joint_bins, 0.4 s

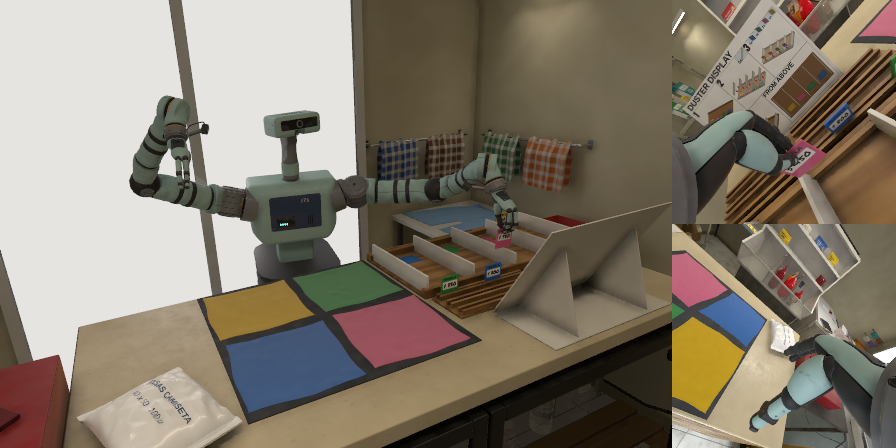R joints 107 85 -43 92 -139 136 163, 442 -332 348, 0 0 -100, 100 0 0, 81, tips 13 -10 103, 18 89 104, 3 90 105. L joints 56 80 -16 69 100 -97 38, 551 557 134, 1 1 -100, -98 -21 -1, 1, tips 13 -32 104, 17 -45 105, 3 -46 105. Torso joints 264. Base. Camera 1677 -218 589, -93 22 -31, 24 97 -5

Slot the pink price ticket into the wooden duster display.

128 128 128 128 128 128 128 255 128 128 128 128 128 128 128 128 128 78 159 153 159 148 148 130 0 128 128 128 128 128 128 128 128 128 128 128 128 128
